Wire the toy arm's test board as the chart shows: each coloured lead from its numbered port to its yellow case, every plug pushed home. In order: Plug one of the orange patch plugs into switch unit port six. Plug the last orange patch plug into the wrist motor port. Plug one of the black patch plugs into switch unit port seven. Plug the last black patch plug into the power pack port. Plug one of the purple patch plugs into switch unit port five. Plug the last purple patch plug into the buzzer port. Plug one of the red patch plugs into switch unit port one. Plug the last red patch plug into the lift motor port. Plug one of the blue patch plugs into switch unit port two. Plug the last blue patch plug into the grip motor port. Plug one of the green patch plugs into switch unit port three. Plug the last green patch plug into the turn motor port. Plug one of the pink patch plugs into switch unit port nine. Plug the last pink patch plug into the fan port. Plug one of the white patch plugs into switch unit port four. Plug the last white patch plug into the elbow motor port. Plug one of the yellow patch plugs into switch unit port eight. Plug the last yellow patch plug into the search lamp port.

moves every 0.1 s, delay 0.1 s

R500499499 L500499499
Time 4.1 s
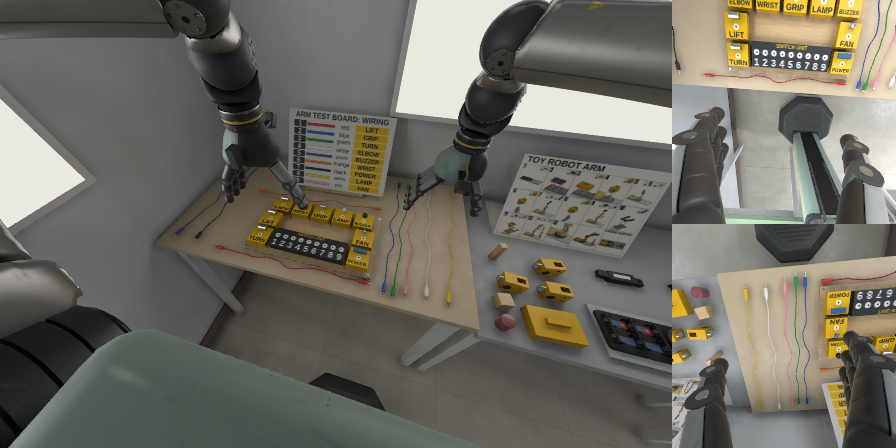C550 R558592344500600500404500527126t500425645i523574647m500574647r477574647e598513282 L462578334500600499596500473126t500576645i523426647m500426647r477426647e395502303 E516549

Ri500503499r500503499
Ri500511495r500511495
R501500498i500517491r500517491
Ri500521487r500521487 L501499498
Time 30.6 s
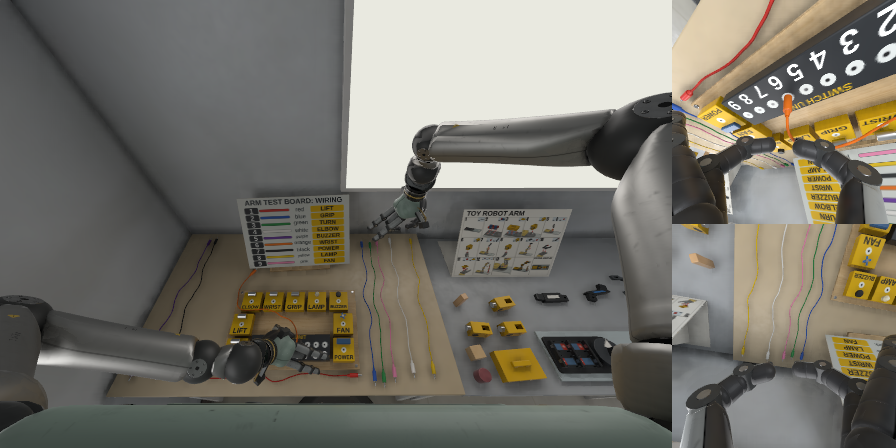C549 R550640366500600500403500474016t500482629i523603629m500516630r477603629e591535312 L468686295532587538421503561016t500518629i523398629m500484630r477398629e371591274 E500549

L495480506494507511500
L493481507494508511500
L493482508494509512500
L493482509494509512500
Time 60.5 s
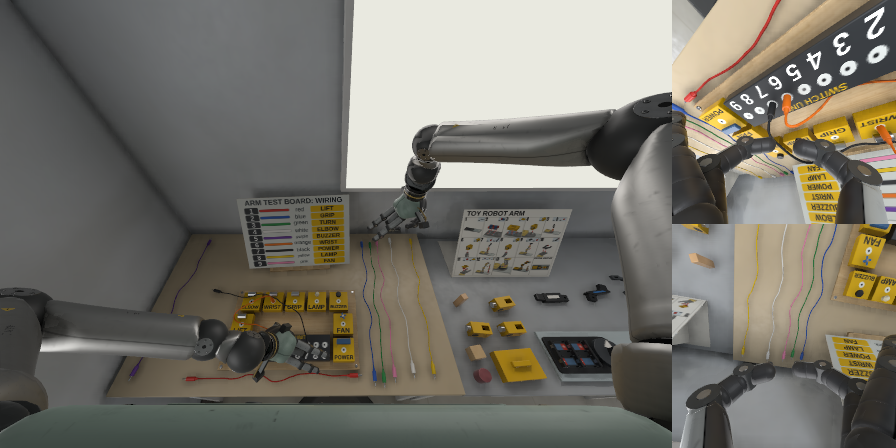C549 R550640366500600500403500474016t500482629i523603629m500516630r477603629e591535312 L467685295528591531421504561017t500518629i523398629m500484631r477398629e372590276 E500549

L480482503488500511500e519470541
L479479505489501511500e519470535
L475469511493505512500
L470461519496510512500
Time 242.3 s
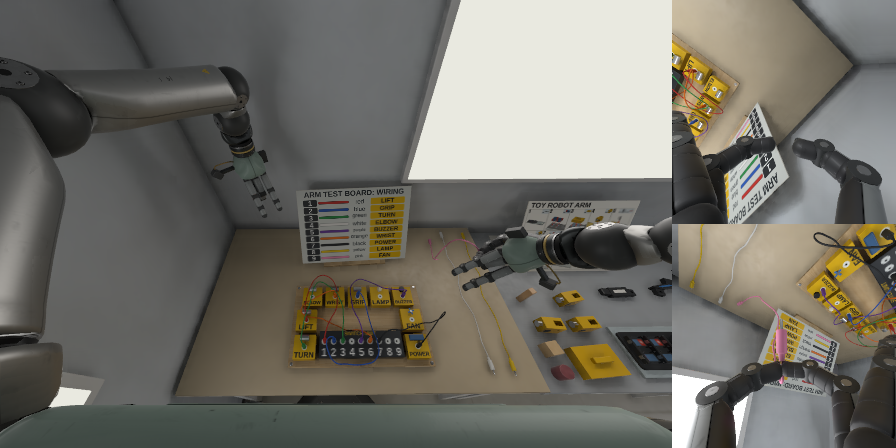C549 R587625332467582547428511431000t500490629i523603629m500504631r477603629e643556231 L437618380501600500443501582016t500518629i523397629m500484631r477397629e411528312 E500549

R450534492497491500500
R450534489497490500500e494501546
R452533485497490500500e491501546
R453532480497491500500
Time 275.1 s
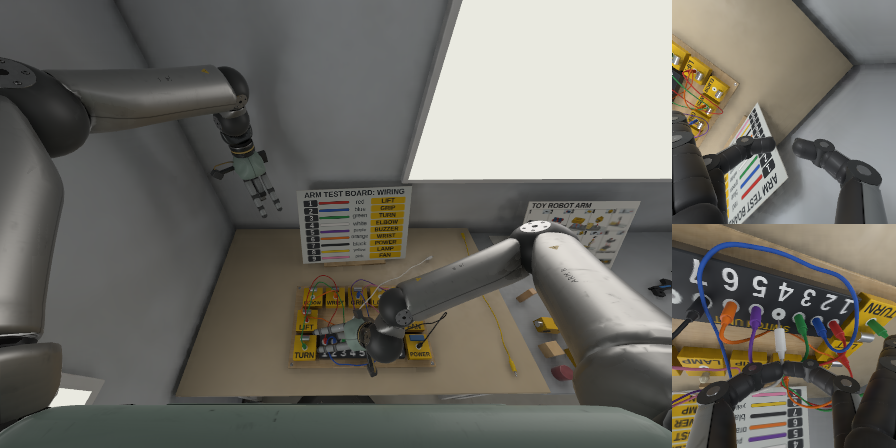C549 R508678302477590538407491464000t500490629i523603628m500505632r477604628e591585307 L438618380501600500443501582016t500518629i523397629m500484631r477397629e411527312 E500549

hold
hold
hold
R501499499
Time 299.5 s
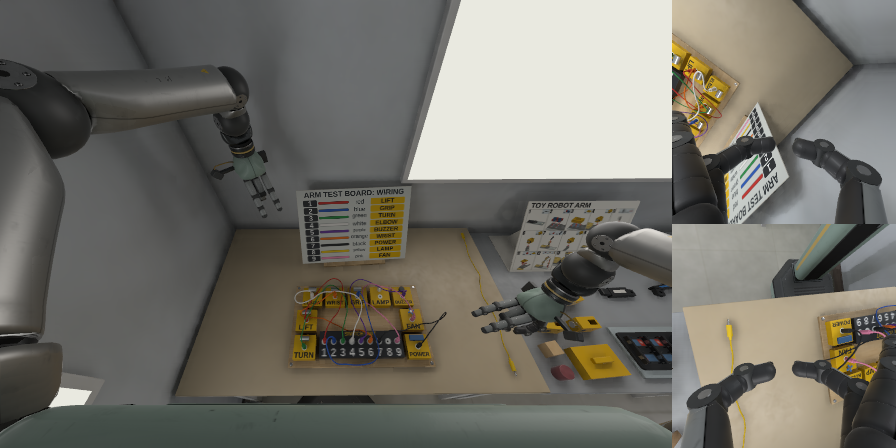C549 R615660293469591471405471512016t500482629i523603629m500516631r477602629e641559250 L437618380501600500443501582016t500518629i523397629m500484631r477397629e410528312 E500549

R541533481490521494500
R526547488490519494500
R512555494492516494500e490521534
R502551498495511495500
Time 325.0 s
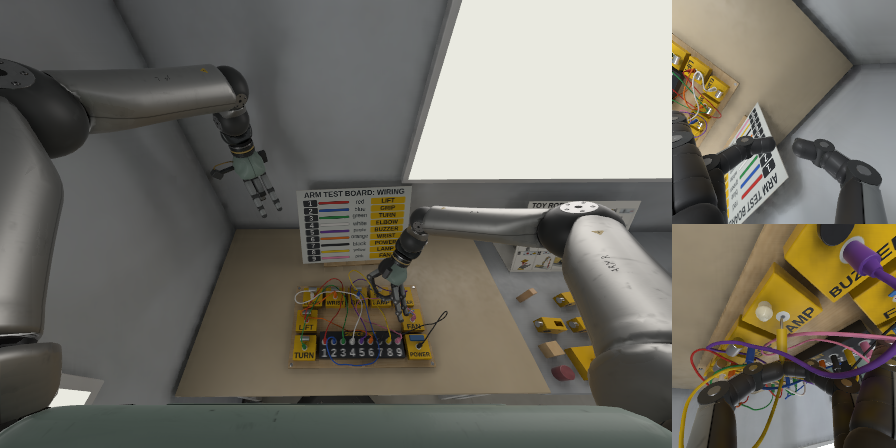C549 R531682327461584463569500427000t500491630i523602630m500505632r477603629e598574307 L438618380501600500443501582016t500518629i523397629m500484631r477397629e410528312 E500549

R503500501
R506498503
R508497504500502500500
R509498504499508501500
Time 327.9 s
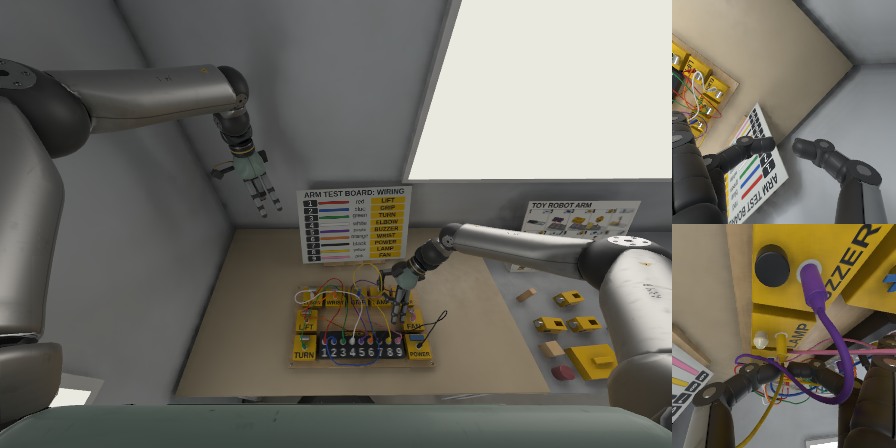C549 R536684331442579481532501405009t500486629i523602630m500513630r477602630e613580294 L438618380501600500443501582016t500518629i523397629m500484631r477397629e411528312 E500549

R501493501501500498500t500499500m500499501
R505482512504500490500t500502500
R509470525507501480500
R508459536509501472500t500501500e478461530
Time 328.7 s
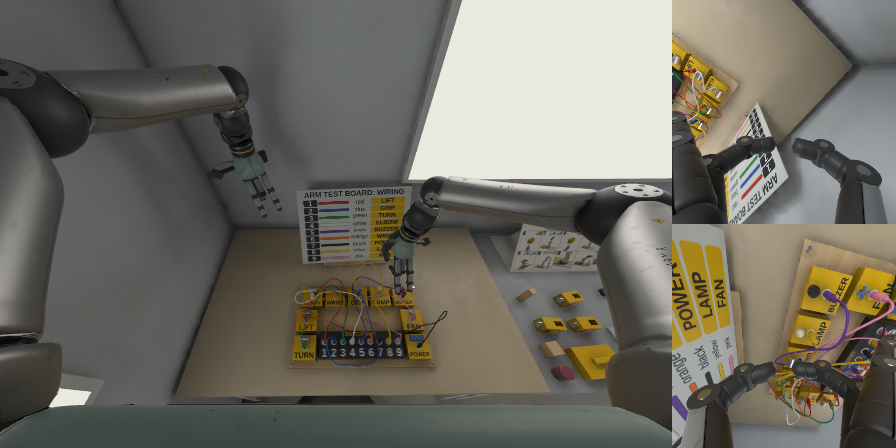C549 R542662349480598494527500404016t500482629i523602630m500516631r477602630e605561305 L438618380501600500443501582016t500518629i523397629m500484631r477397629e411528311 E500549

R552466514498522494500
R559473513499523494500e513478490
R560476513499523494500e511476490 Le505502503
R559477514499522494500e509477491
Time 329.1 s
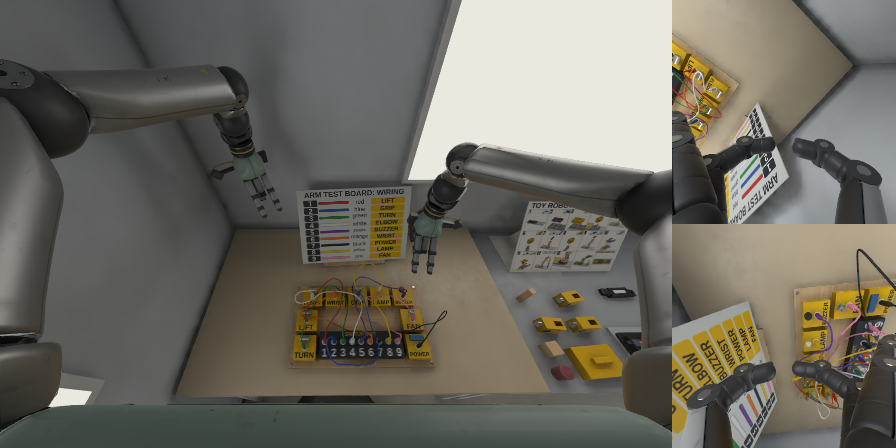C549 R562647356488599497496496400016t500482629i523602630m500516631r477602630e611553301 L438619380501600500443501582016t500518629i523397629m500484631r477397629e410528312 E500549

R559477512499523494500e506481492
R559473514500523495500e504482494
R557476511500522495500e500484497
R552479510501519495500e498486499
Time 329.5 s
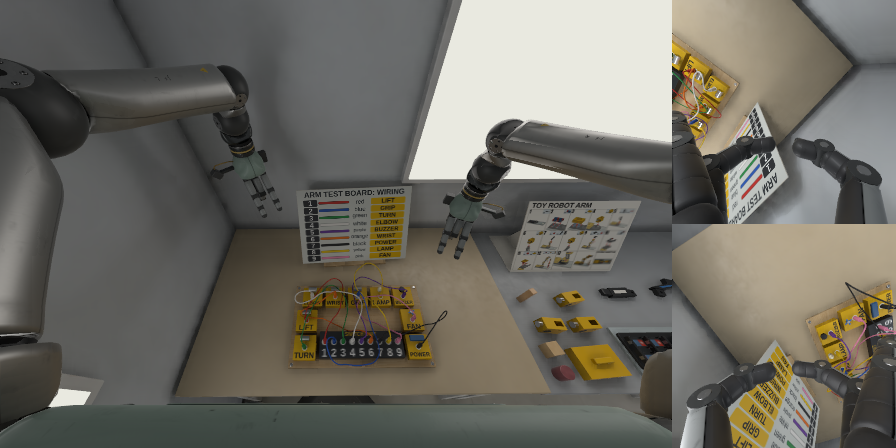C549 R588636362494600499462497408016t500482629i523602630m500516631r477602630e616542296 L438618380501600500443501582016t500518629i523397629m500484631r477397629e410528312 E500549

R542483509501514496500e496493502
R524490504500508498500
R506496501
R499498499
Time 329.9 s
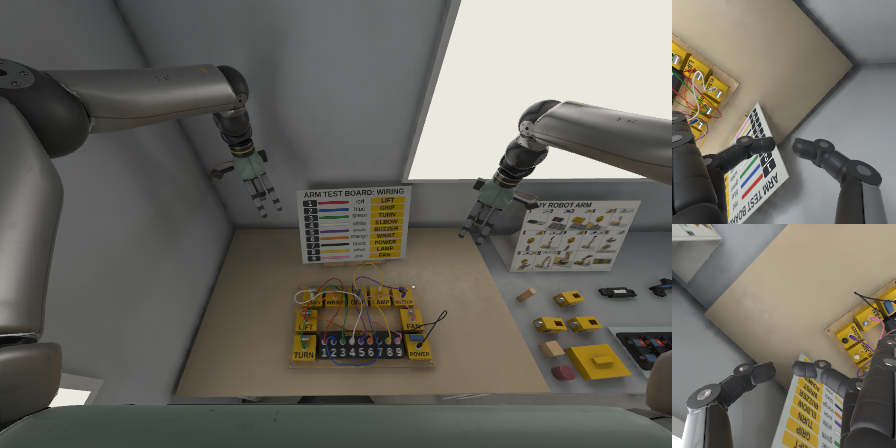C549 R606629366498600500443499418016t500482629i523602630m500516631r477602630e616538295 L437618380501600500443501582016t500518629i523397629m500484631r477397629e410528312 E500549

hold
hold
hold
R499499499
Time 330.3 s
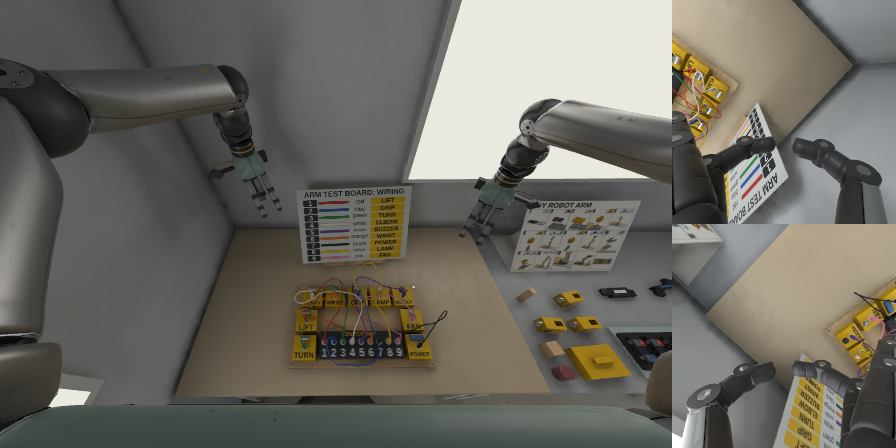C549 R606629366499600500443499418016t500482629i523602630m500516631r477602630e616538295 L438618380501600500443501582016t500518629i523397629m500484631r477397629e410528312 E500549

hold
hold
hold
hold
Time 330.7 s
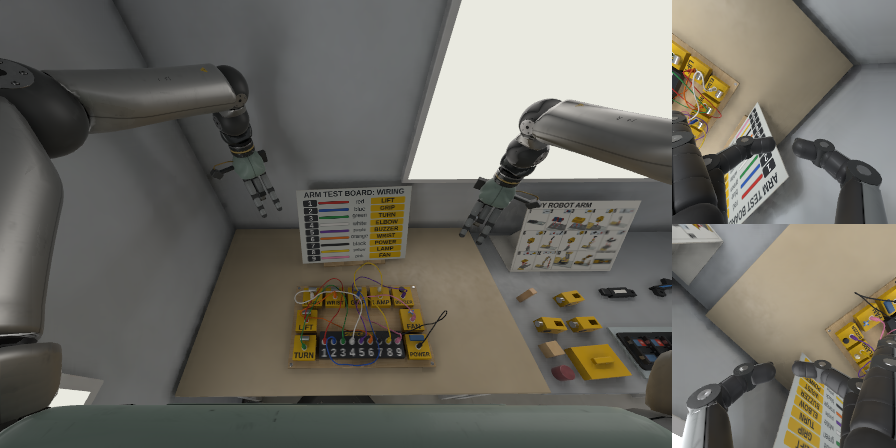C549 R606629366499600500443499418016t500482629i523602630m500516631r477602630e616538295 L438618380501600500443501582016t500518629i523397629m500484631r477397629e410528312 E500549

hold
hold
hold
hold
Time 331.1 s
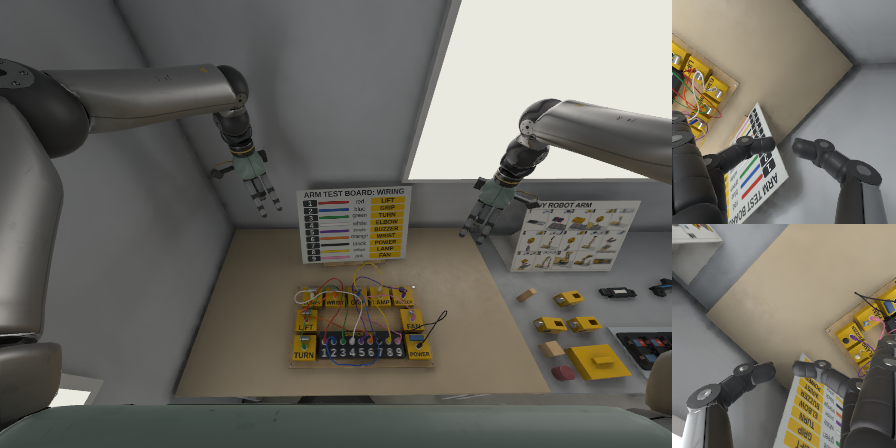C549 R606629366499600500443499418016t500482629i523602630m500516631r477602630e616538295 L438618380501600500443501582016t500518629i523397629m500484631r477397629e410528312 E500549

done
